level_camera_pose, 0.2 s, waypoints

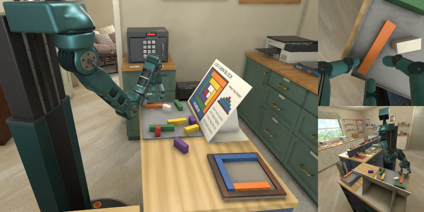R -26 519 1109, 2 100 1, 5 1 -100, 49, tips 0 -33 152, 28 16 152, -28 16 152. Base. Camera 589, 0 46 89, 100 0 0
R493630527502600501505501400049t500500500i500500500m500500500 B500500500

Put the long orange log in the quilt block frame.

R492632527500600500506500400049m500501500
